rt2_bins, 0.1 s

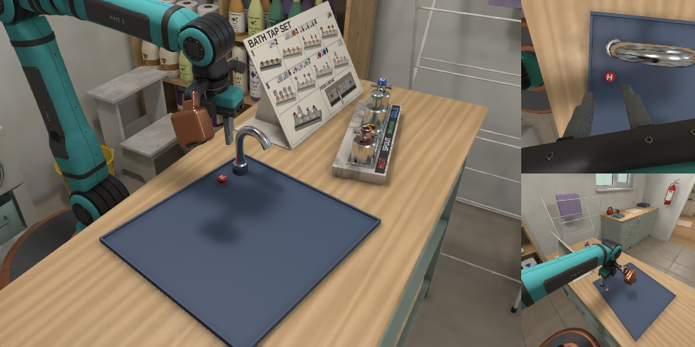R 453 -193 129, 3 8 -100, 93 -38 0, 37. Base. Camera 567 -1078 652, -2 82 -58, 100 2 -1

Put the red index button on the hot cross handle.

0 128 128 117 128 127 128 168 128 128 128
